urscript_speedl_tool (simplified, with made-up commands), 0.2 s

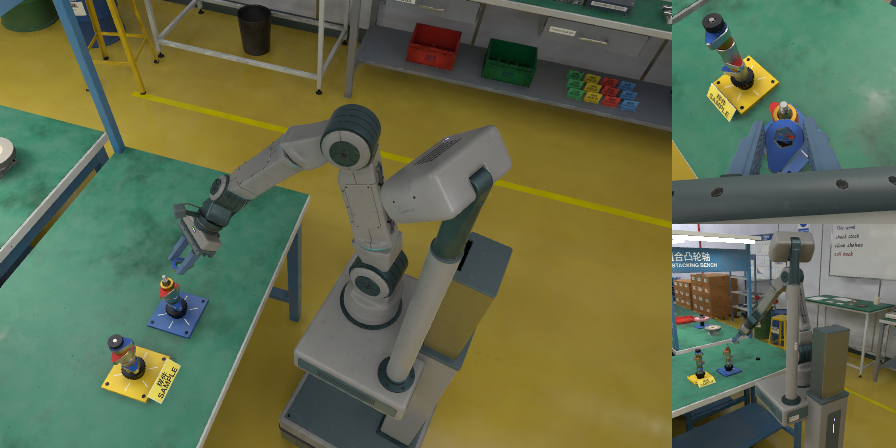R -322 1005 653, -58 71 -40, -55 1 83, 36. Base. Camera 1221, 4 79 62, 100 -6 0

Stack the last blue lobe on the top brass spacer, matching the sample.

speedl(in_tool([0.073, 0.001, 0.075, 0.02, 0.00, -0.02]), a=5)
rq_move(255)
set_base([0.000, 0.000, 0.00])
